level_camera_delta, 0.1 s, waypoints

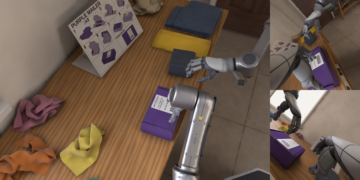R 257 936 849, -58 81 9, -80 -58 11, 50, tips 13 18 134, 25 84 136, 7 84 135, -11 84 131. L 148 922 655, -18 98 -4, -20 -8 -98, 87, tips 10 0 134, 26 -103 136, 7 -102 135, -11 -103 132. Base. Camera 1832, -1 77 64, 100 1 0

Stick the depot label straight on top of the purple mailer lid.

R495475515499494489532t497483500i500517500m500517500r500518500 L480470430505470491517t499510499i499492499m500489500r500491500 B501500500
